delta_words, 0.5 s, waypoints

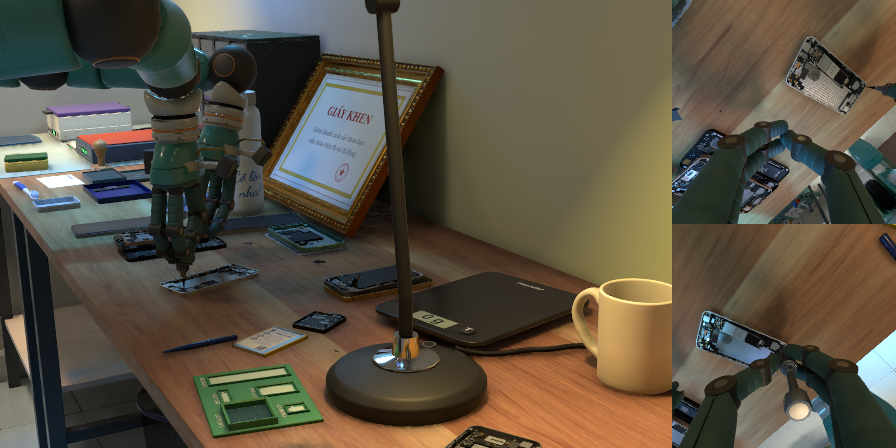R -207 328 1167, 0 100 0, -33 0 -94, 4, tips 0 -11 145, 12 9 146, -12 12 145. L -202 335 1324, -20 95 -24, -33 -29 -90, 0, tips 0 4 144, 12 -4 146, -12 -5 146. Base. Camera 391, -1 25 97, 100 2 0

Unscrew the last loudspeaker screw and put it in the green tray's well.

R down 3 close 4t500517491i500492496m500481491 L right 0t500498499i500501499m500501500 B500500500
